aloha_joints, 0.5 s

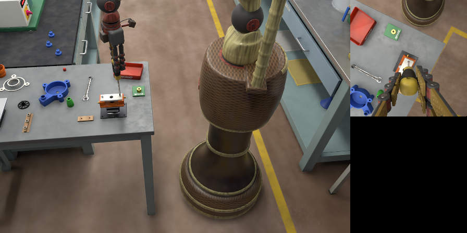R joints -19 8 29 94 0 49 -20, 544 178 1122, 0 0 -100, -62 78 0, 31. Torso joints 338. Base. Camera 232 1213 1974, 5 -67 -74, -100 -9 2
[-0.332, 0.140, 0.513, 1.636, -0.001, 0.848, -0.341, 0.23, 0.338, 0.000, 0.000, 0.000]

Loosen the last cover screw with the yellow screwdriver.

[-0.337, 0.140, 0.517, 1.642, -0.029, 0.821, -1.563, 0.00, 0.338, 0.000, 0.000, 0.000]
